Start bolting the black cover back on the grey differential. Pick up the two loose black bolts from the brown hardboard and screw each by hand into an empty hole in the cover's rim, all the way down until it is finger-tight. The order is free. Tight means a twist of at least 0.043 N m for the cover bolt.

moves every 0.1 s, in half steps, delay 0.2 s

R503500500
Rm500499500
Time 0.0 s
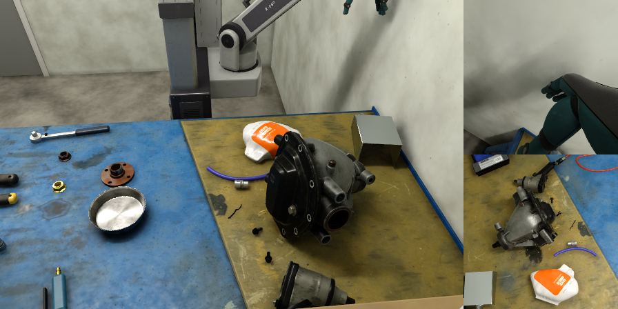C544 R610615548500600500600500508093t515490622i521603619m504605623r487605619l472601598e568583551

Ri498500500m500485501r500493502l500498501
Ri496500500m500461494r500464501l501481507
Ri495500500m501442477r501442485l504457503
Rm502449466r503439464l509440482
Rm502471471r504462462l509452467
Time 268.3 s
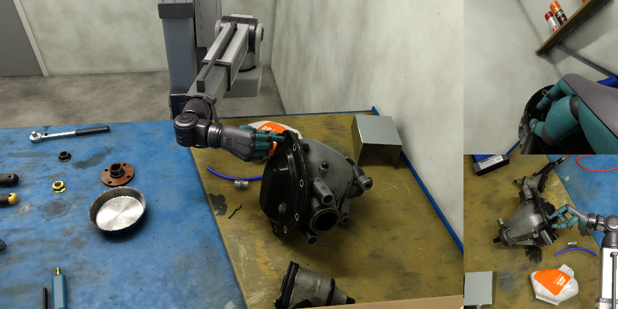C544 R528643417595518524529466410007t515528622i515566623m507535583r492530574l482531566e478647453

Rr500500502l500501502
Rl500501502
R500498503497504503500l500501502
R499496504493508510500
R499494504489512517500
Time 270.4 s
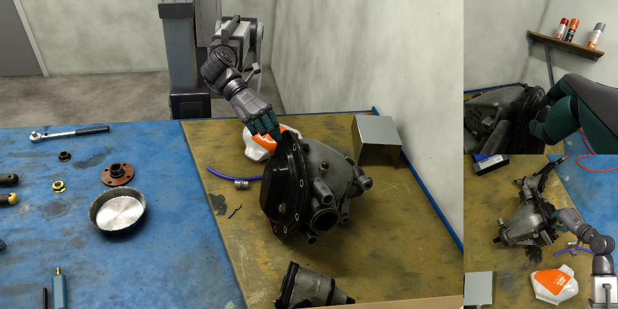C544 R527642417546581464526449418007t515529622i515566622m507536586r491531579l482532570e497622481

R513498504490512516500
R511500503495506509500
R509500503
hold
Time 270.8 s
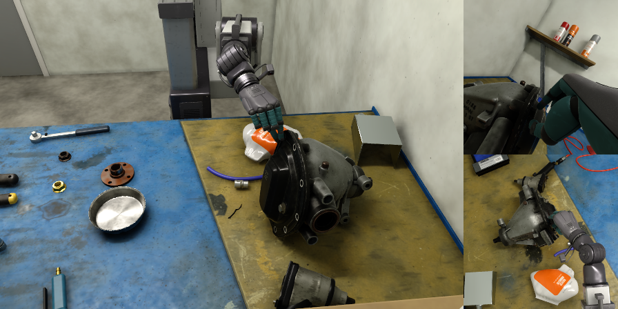C544 R528642418531583454526446420007t515529622i515566622m507536586r491531579l482532570e504622485

R506500503
R504500501
hold
hold
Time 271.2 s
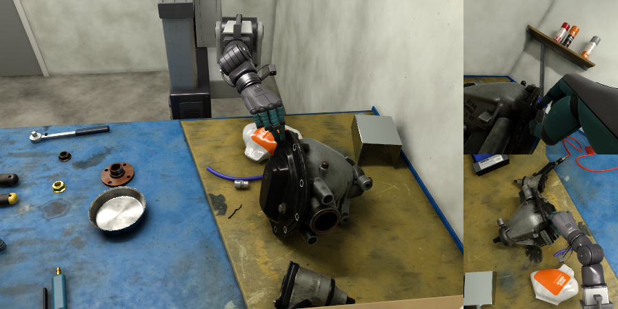C544 R529642418531583454527446420007t515529622i515566622m507536586r491531579l482532570e505622486

hold
R503498503
R504498504t500501500i500503500
Rt500505500i500499500
Ri500499500
Rt500504500i500499500
Rt500504500i500499500
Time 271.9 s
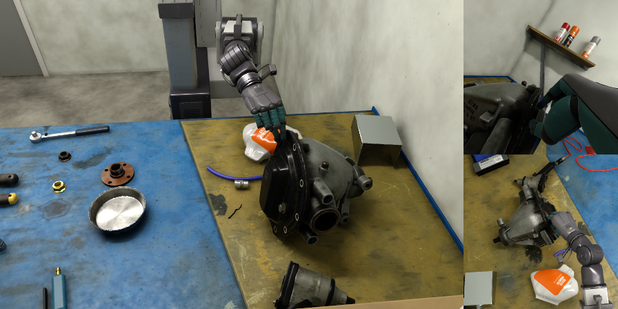C544 R529642418531583454527446420005t515531622i515567623m507536587r491531579l482532570e505622486

Rt500504500
Rt500499500
Ri500499500
Ri500499500
Ri500499500
Ri500498500
Ri501496500
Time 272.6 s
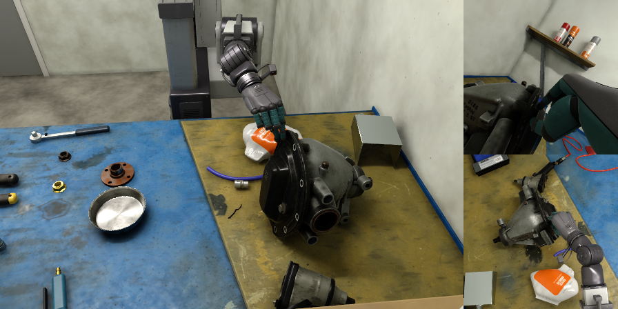C544 R529642418531583454527446420002t515533622i515564623m507536587r491531579l482532570e505622486

Ri501495499
Ri501495499
hold
Rt500504499i500499500
Rt501513495i501490497m500499497r500499497l501499498
Rt502521491i503481494m500498496r500499496l501499496
Rt503522490i504479492m500498496r500499496l502499496
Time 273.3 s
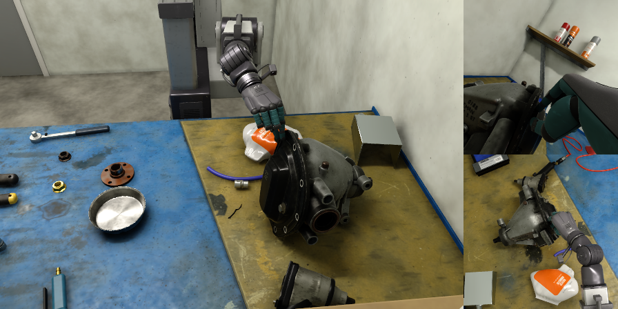C544 R529642418531583454527446420000t515535621i516559622m507536586r491531578l482532570e505622486

Rt503522491i504478492m500498496r500499496l502499496
Rt503524490i504477491m500498496r500499496l501499496
Ri504478491m500499496r500499496l501499496
R504498501503500500500m500499496r500499496l501499496
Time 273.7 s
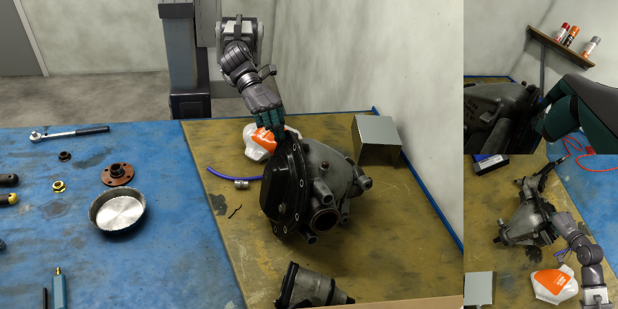C544 R529642418531583454527446420000t515536621i516558621m507533581r492530573l484531564e505622486

R506498500511502503500m500499496r500499496l501500497
R504498499520504505500t504520492i503481493m500499496r500499496l500500498
R504496499526506505500t504522491i503479492m500499496r500499496l500500498
R504496499526506505500t504523490i502477491m500500496r500499496l500501498
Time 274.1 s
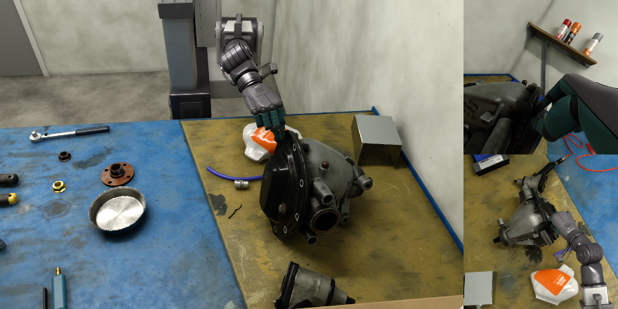C544 R529642418529587460526452416000t514536621i519558622m507532576r492528569l484530559e506619484

R506498500526504505500t505520491r500500496
R506498503526504505500i502478490m501500497l500501499
R506500503527504507500t505510496i503480491
R504500504527504507500t505511496i504479490r500501498
